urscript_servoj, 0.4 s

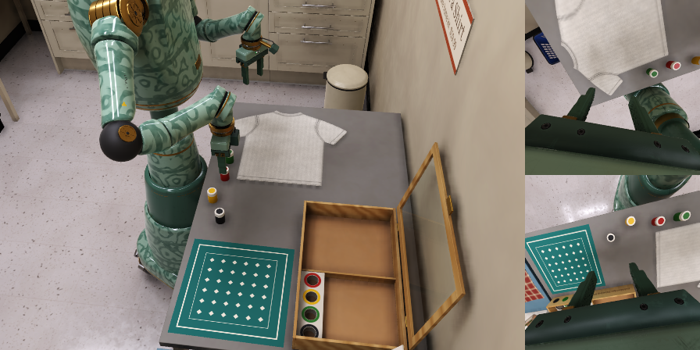R joints 19 64 -52 128 83 -100 86, 265 -292 279, -1 0 -100, -1 100 0, 59. L joints 2 8 -26 120 81 -162 67, 292 139 275, 1 0 -100, -58 -82 0, 61. Torso joints 602. Base. Camera 498 -1273 1261, -9 69 -72, 99 11 -1
servoj([0.3374, 1.1227, -0.9118, 2.2276, 1.4470, -1.7452, 1.5041]) # right
rq_move(119) # right
servoj([0.0330, 0.1392, -0.4550, 2.1025, 1.4092, -2.8188, 1.1681]) # left
rq_move(114) # left
set_torso([0.602])
set_base([0.000, 0.000, 0.0000])

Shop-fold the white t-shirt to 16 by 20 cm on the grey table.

servoj([0.4909, 0.8228, -1.0653, 2.2445, 1.5303, -2.0810, 1.8882]) # right
rq_move(146) # right
servoj([0.0803, 0.3952, -0.6156, 2.2438, 1.6326, -2.7854, 1.2575]) # left
rq_move(142) # left
